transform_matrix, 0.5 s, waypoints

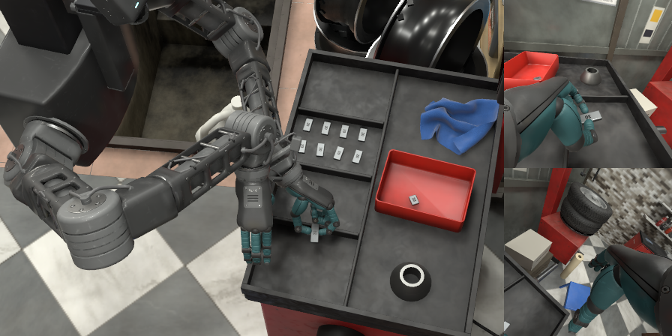R 454 -196 285, 0 0 -100, 26 -97 0, 96, tips 15 -12 123, 21 106 124, 4 106 125, -13 107 122. L 519 -82 57, 13 -62 -77, -98 -22 1, 6, tips 18 -32 106, 18 -61 108, 7 -44 66, -10 -42 59. Base. Camera 751 -812 1755, -21 44 -87, 95 29 -9
right matrix: 0.966 0.257 0.000 0.454 0.257 -0.966 0.000 -0.196 0.000 0.000 -1.000 0.285; gripper: 0.096; thumb: 0.015 -0.012 0.123; index: 0.021 0.106 0.124; middle: 0.004 0.106 0.125; ring: -0.013 0.107 0.122
left matrix: 0.174 -0.976 0.134 0.519 -0.753 -0.220 -0.620 -0.082 0.635 0.007 -0.773 0.057; gripper: 0.006; thumb: 0.018 -0.032 0.106; index: 0.018 -0.061 0.108; middle: 0.007 -0.044 0.066; ring: -0.010 -0.042 0.059
base: 0.000 0.000 0.000

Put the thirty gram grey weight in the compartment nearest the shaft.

right matrix: 0.966 0.257 -0.001 0.453 0.257 -0.966 0.001 -0.196 0.000 -0.001 -1.000 0.284
left matrix: 0.187 -0.977 0.104 0.508 -0.841 -0.214 -0.496 -0.132 0.507 0.005 -0.862 0.006; gripper: 0.001; thumb: 0.018 -0.033 0.105; index: 0.018 -0.057 0.106; ring: -0.010 -0.042 0.058
